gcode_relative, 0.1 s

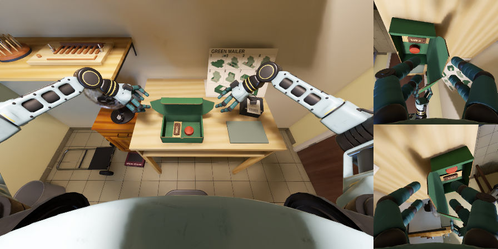R 530 -168 1065, 8 56 -83, -94 31 11, 50, tips 18 -33 131, 19 33 131, -19 33 131, -19 -33 131. L 522 199 1082, 24 -58 -78, 97 22 13, 50, tips 19 33 131, 19 -33 131, -19 -33 131, -19 33 131. Base. Head 0 58. Camera 123 0 1524, 53 0 -85, 0 -100 0

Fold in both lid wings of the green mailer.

T1 G91 G1 X1.5 Y1.3 Z-0.1 A0.3 B-0.7 C0.7 S49.6
T2 G91 G1 X2.0 Y-0.6 Z-2.0 A-0.4 B0.7 C0.9 S49.8
